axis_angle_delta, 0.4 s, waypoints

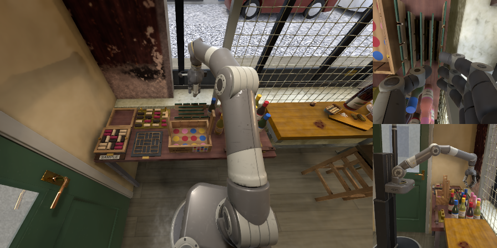R 726 247 1061, 0 0 -100, 98 22 0, 11, tips 0 -18 176, 30 16 178, 0 16 178, -30 16 178. Base. Camera 13 171 1664, 59 11 -80, 18 -98 0

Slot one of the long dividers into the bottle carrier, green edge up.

position: 2.2 1.6 -7.8; rotation: 0.33 -0.94 0.05 0.7; gripper: 1.1; thumb: 0.0 -0.1 -0.1; index: 0.0 0.0 0.0; middle: 0.0 0.0 0.0; ring: 0.0 0.0 0.0
base: 0.0 0.0 0.0
